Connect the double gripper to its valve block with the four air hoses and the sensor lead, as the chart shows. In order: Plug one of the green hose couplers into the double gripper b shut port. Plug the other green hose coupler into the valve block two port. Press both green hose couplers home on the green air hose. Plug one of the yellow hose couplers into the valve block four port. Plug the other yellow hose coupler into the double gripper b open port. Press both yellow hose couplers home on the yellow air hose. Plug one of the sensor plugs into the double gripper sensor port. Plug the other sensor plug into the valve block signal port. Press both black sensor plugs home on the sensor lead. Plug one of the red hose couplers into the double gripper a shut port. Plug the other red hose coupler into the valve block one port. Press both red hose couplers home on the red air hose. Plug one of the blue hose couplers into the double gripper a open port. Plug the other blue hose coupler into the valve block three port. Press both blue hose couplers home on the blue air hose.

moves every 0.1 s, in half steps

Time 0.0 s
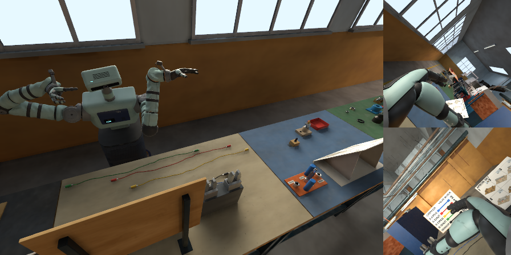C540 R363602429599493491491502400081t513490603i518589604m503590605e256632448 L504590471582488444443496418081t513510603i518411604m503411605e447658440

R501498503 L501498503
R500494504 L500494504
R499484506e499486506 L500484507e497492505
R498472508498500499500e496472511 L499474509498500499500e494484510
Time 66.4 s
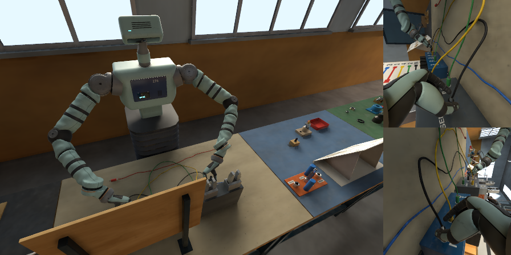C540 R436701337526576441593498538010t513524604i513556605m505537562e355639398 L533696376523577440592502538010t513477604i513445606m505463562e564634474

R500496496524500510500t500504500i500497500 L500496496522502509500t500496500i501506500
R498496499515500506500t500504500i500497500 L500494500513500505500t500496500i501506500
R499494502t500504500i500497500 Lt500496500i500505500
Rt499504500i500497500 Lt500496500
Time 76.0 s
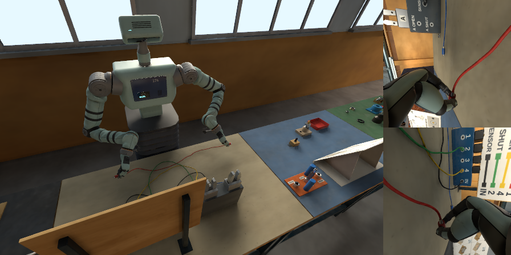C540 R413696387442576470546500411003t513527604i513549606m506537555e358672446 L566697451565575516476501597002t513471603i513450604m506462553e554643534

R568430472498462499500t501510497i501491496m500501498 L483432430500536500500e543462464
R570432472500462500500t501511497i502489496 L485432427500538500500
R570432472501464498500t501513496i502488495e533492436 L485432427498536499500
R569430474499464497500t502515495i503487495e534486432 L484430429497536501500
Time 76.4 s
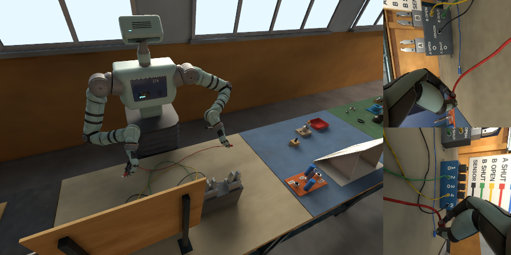C540 R430681380454576455569499428003t513527604i513549605m506538553e364671433 L563682434567574497503501600002t513471604i513450604m506462553e563635525

R569430474498462499500t502516494i503485494e534482432 L481430430499538502500
R567438474499462497500i502485494e532478433 L478436433499538502500
R566448471499464497500e527472433 L474444433497536501500
R571462464501464498500e524464430 L471458428497536501500
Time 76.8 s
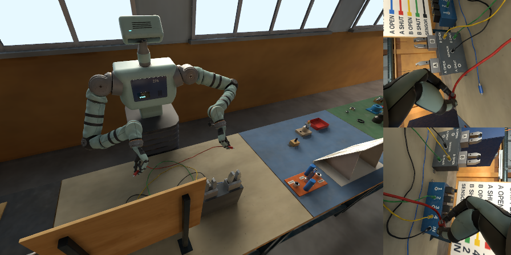C540 R446669373469576443587498450003t512528604i513549605m506538553e372666418 L557670418563575478531501595002t513471604i513450604m506462553e570626515

R576476458501462498500 L474470422497538501500
R579482455499462497500 L479478415498538499500
R580482453499462497500 L483482411498536499500
R580484453501462498500 L483484409499536502500
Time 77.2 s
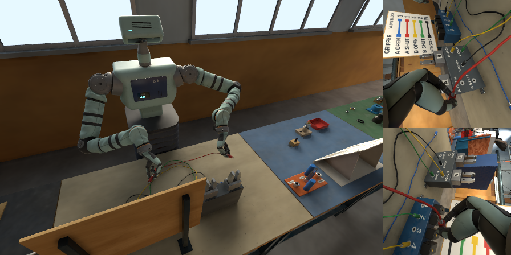C540 R465665363486576436597499477003t512528604i513549605m506538553e379656403 L553666398555574461556502583002t513471604i513450604m506462553e572624502

R577490454501462498500 L484492413499538502500
R564508461500462496500 L487512432497538501500
R546528471500462496500 L491536453497538501500
R524550484499466497500 L495556476497534501500
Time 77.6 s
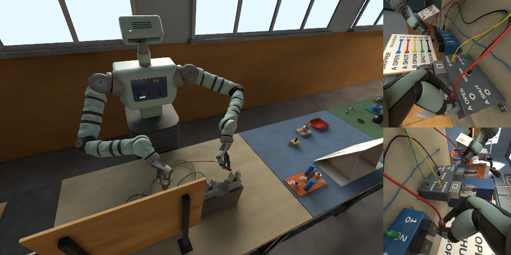C540 R479668355503576435600498502003t512528604i513549605m506538553e383647395 L550670384543574449575502566002t513471604i513450604m506462553e572622489

R506568492499468497500 L498568495499532502500
R496574498501470498500 L498570504499530502500e499478465
R494570500501474498500 L504564502498524499500e494504474
R492572499501476498500 L504564500499522497500e482558492
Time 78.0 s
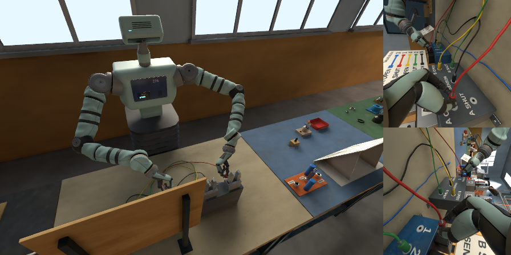C540 R480685354520575437596497527003t512528604i513549605m506538553e380646395 L551687383529574439589503546002t513471604i513450604m506462553e571620483

R494574500501474498500 L500568500500524500500e468596504
R496566498501480498500 L500564500499518502500
R498554495 L501552498498508499500
R498532495 L501532498
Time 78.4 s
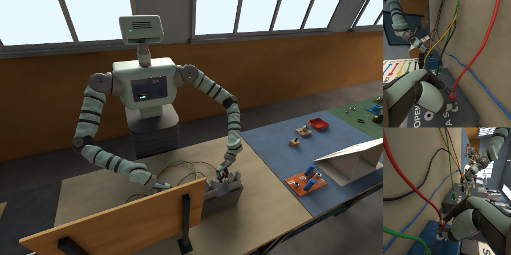C540 R480699353527575440593496537003t512528604i513549605m506538553e381645393 L551700382522574436593504536002t513471604i513450604m506462553e564637483

R498512499 L497512501
R497500503t503512496i502487495
Rt502507498i501492497
Rt502506499i501493498
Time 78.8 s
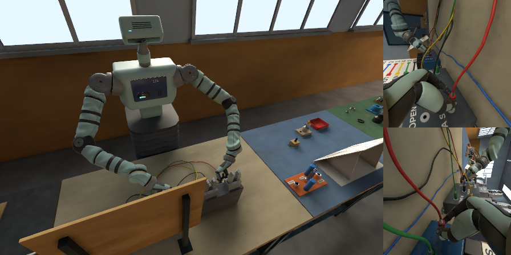C540 R480700353527575440593496537003t513528604i513549605m506538553e382645393 L551701382522574436593503537002t513471604i513450604m506462553e563639483

hold
R499498502i501493498
R500498504t501507498m500500501 L497494501
hold
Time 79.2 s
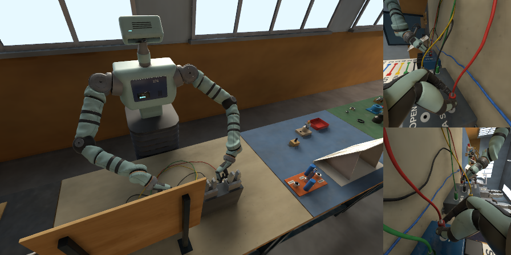C540 R481700353527575440593496537004t514527605i513549605m506538553e382645393 L551701382523574436593503537002t513471604i513450604m506462553e564639483

hold
hold
R500496500506498502500 L498496499504498502500
R500496494509496504500 L500496496507496503500
R501494492t500508498 L502496496
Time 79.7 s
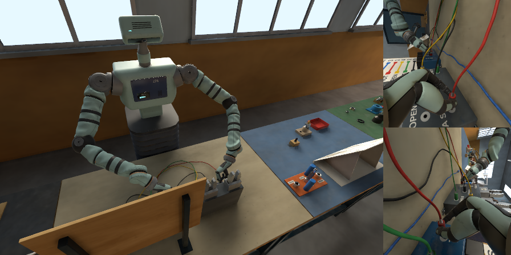C540 R481700353527578443592496538004t514527604i513549605m506538553e383642391 L551701381522576439592503538002t513471604i513450604m506462553e564638482

R500496494502498501500t500507498 L502496496
R502496496 L500496494
R502494496 L500496494
R500496494 L500496494
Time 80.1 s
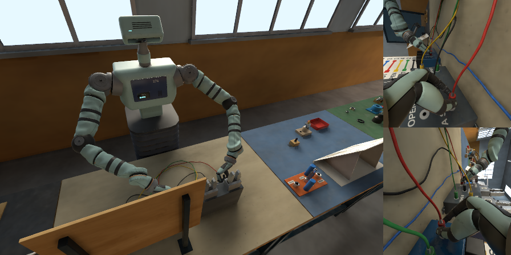C540 R481700351527578444592496539004t513527604i513549605m506538553e385640390 L552701380522576439592503538002t513471604i513450604m506462553e563638480

R500496494 L502496494
R502496494 L503496493
R502496494 L501496492
R499496497
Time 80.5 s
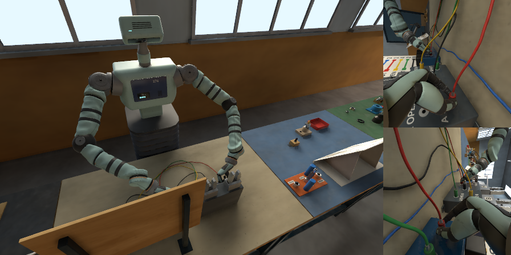C540 R482700349527578444592496539004t514527604i513549605m506538553e387639389 L552701378522576439592503538002t513471604i513450604m506462553e562638479

R498496499t500508498
Rt500509497i501490497
Rt500511497i502489496m500500499
Rt500509497i501491497 Lt501490497i502510497
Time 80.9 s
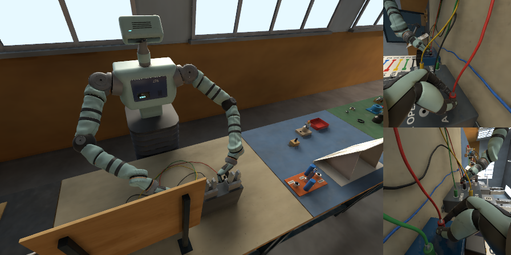C540 R482700349527578444592496539003t514528604i513549605m506538553e387639389 L552701378522576439592503538002t513471604i513450604m506462553e562638479

R499498497t500503499i500497499m499500500 L500496496t500497499i500503499
Rt500499500i500501500m500500501 Lt500501500i500499500
Rt500498500i500502500 Lt499501500
Rt500498500i500502500 Lt499502500i500498500
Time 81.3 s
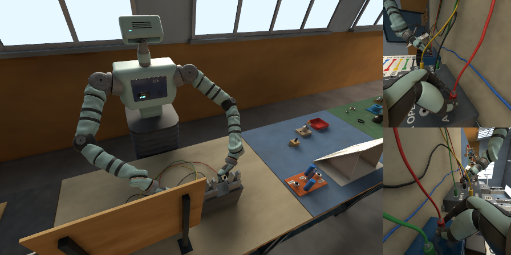C540 R482700348527578444592496539006t514526604i513551606m506538554e387639389 L553701378522576439592503538005t514473604i513449604m506462553e562639478

Rt500497500i500502500 Lt499502500i500498500
Rt500495500i500506500m500500501 L499496502t500502500i500497500
Rt499497500m500498503 Li500499500
R498496506m500499503 L496496505t500503500i500499500m500501504
